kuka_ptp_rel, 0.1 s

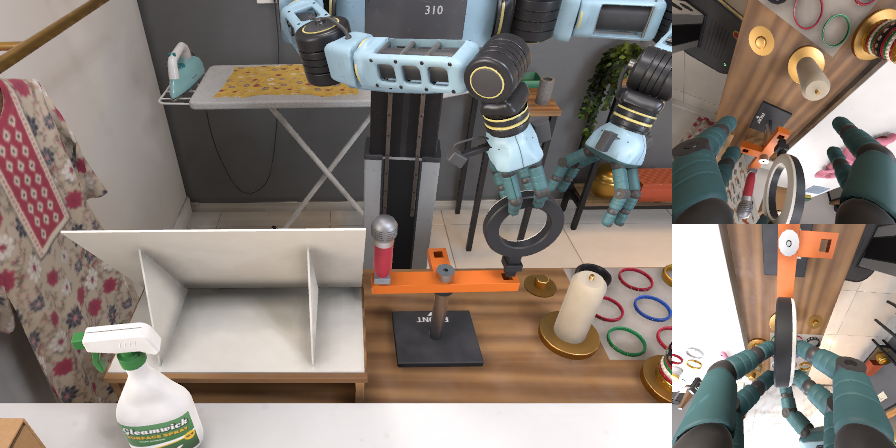R joints 90 -13 -77 47 -86 84 49, 496 175 340, -7 34 -94, -98 -18 0, 15, tips 18 -14 131, 19 17 131, -19 15 131, -19 -16 131. L joints 85 90 -86 124 -84 70 68, 414 306 286, 20 -28 -94, 81 59 0, 99, tips 19 58 131, 19 -57 131, -19 -58 131, -19 58 131. Torso joints 833. Base. Camera 1148 -25 780, -78 -11 -61, -12 99 -2

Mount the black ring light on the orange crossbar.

R: PTP_REL {A1 -0.38, A2 0.33, A3 -0.21, A4 0.70, A5 -0.16, A6 -0.31, A7 0.28}
R: GRIP(0.5)
R: SET_thumb({thumb_x 0.4, thumb_y 3.7, thumb_z -1.0})
R: SET_index({index_x -1.0, index_y -4.3, index_z -3.2})
R: SET_middle({middle_x -1.0, middle_y -4.0, middle_z -4.0})
R: SET_ring({ring_x -1.0, ring_y 4.0, ring_z -3.1})
L: GRIP(99.6)
